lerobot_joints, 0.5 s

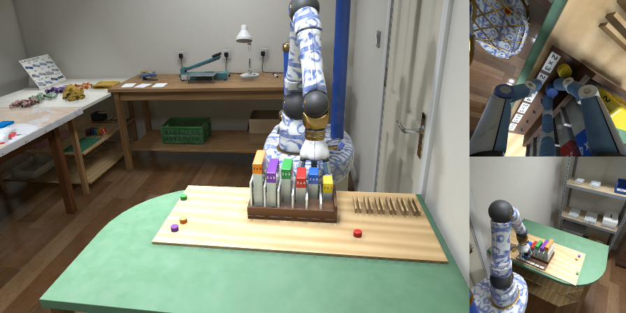R joints -15 8 -3 139 -2 28 14, 368 60 42, 10 0 -99, 99 0 10, 23, tips 0 -20 146, 17 10 147, -17 9 146. Torso joints 514. Base. Camera 1473 51 596, -91 -19 -38, -18 98 -5
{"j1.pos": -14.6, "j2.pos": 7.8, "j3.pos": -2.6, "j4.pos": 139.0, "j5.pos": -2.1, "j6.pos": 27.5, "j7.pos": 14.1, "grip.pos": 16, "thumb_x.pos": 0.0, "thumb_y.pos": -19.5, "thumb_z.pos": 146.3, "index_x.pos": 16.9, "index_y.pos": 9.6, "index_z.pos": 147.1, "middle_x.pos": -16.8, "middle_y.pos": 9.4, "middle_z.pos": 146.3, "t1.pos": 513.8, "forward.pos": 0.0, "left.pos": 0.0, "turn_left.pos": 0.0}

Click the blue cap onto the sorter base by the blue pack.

{"j1.pos": -14.6, "j2.pos": 8.2, "j3.pos": -2.6, "j4.pos": 139.1, "j5.pos": -2.2, "j6.pos": 27.1, "j7.pos": 14.2, "grip.pos": 6, "thumb_x.pos": 0.0, "thumb_y.pos": -19.4, "thumb_z.pos": 146.7, "index_x.pos": 13.0, "index_y.pos": 8.7, "index_z.pos": 146.2, "middle_x.pos": -13.8, "middle_y.pos": 9.4, "middle_z.pos": 146.3, "t1.pos": 513.8, "forward.pos": 0.0, "left.pos": -0.1, "turn_left.pos": 0.0}
